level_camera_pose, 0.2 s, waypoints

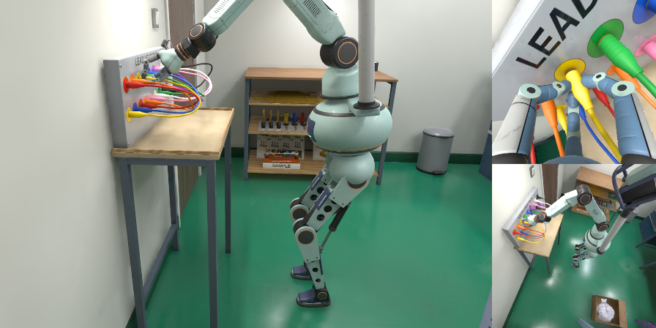R -356 206 1381, -82 57 4, 56 79 26, 14, tips 0 -12 144, 21 8 144, -10 5 145. Base. Camera 1245, 1 36 93, 100 -1 0
R411552595418557504556579526014t500500500i500500500m500500500 B500500500

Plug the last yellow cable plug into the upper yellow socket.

R408552596418557504556578526000t502511495i466484475m528493481
